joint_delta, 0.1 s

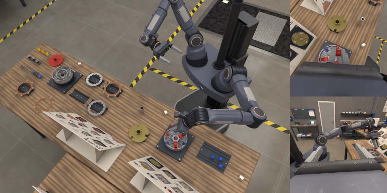R joints 24 18 25 109 53 88 54, 344 -58 283, -31 95 -7, 94 32 9, 110. L joints 56 63 97 81 111 -77 -21, 586 269 154, 39 -42 -82, -73 -69 1, 17. Torso joints 524. Base. Camera 946 697 1329, -24 -49 -84, -84 53 -7

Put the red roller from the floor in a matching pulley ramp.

R500499500499501501502500 L465536481442507462379495 T499
